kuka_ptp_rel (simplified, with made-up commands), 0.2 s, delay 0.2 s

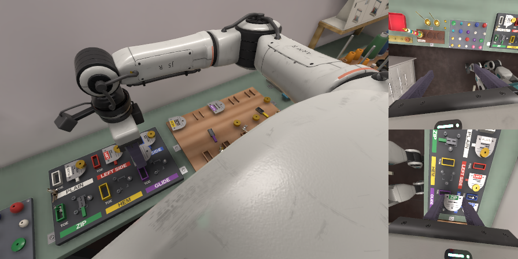R joints 78 32 -84 106 -100 93 -4, 424 -110 67, 0 -1 -100, 97 -22 0, 57. L joints -1 120 14 105 122 -94 20, 357 421 304, 0 0 -100, 0 -100 0, 128. Torso joints 358. Base. Head -42 52. Camera 126 -50 509, 46 -41 -79, -67 -74 0

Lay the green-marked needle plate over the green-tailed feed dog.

R: PTP_REL {A1 0.46, A2 -10.50, A3 -0.50, A4 -8.83, A5 -0.47, A6 -0.01, A7 1.70}
R: GRIP(52.2)
